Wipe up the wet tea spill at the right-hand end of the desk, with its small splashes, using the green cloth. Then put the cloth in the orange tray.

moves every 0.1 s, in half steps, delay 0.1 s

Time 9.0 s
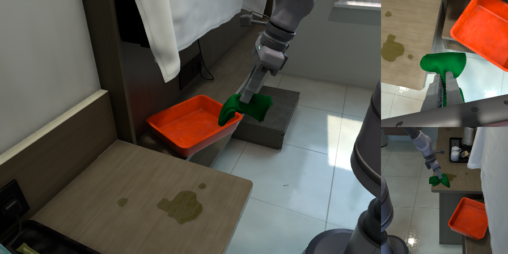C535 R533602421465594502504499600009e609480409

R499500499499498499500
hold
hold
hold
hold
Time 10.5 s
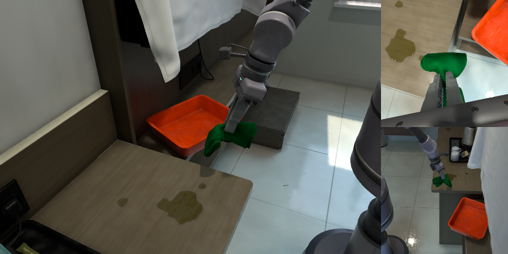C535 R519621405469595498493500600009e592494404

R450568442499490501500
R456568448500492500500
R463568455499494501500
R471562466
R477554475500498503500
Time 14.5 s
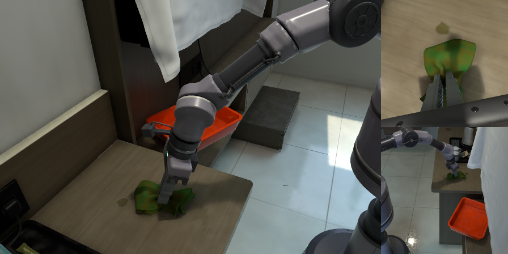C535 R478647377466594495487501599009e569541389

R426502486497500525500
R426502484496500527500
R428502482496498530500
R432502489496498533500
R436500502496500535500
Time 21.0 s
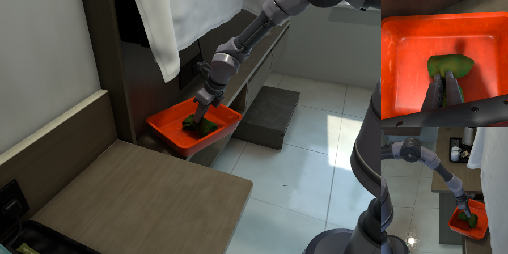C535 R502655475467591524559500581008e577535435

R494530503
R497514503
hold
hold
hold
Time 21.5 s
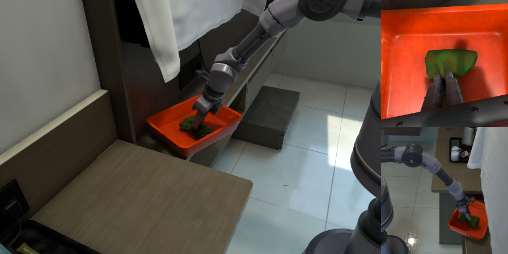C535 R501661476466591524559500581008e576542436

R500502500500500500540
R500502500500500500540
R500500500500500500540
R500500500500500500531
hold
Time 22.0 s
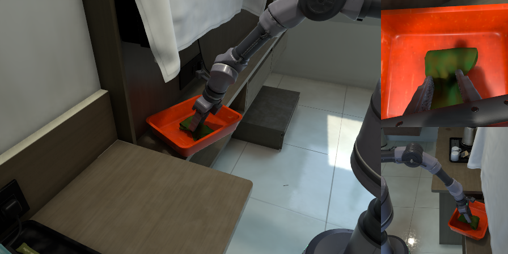C535 R501661476466591524559500581048e576542436

hold
R503492497500500500506
R507476493
R515456487500500500509
R523438483
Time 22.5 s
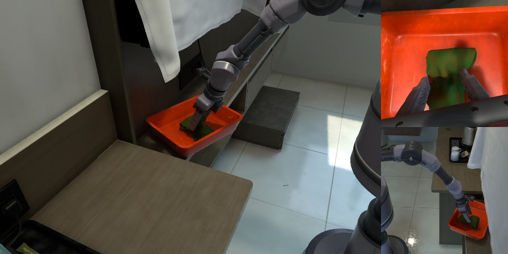C535 R503657475466591524559500581067e576539435

R528426480500502497521
R530418479
R527420479499500499515
R527428481
R523440486499500499507
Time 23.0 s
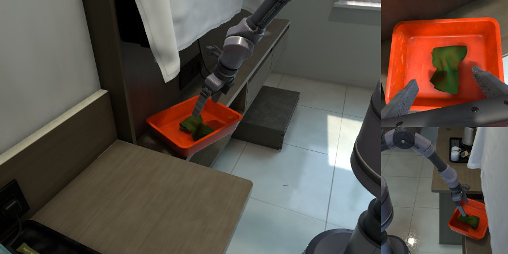C535 R511634469466591525559500580103e584514431

R515456487
R510474493
R504488499
R500496500
hold
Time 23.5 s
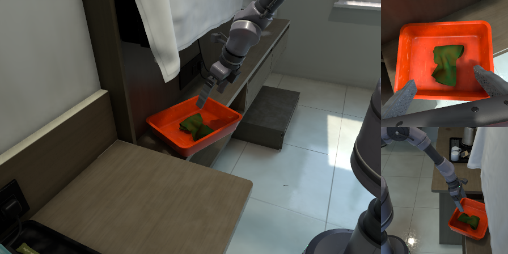C535 R513628467466591524559500580110e587508429

hold
hold
hold
hold
hold
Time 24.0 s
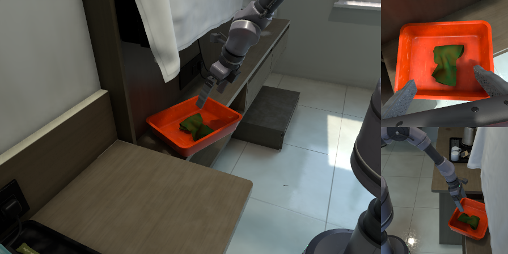C535 R513628467467591524559500580110e587508429

hold
hold
hold
hold
hold
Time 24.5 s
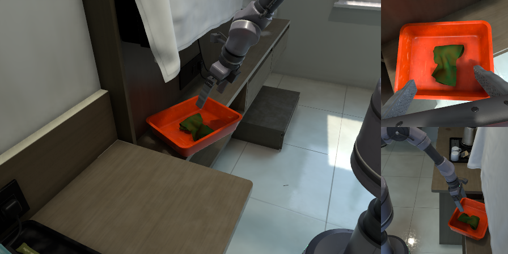C535 R513628467467591524559500580110e587508429

hold
hold
hold
hold
hold
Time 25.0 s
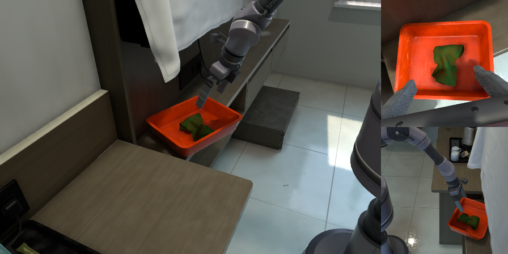C535 R513628467467591524559500580110e587508429

done
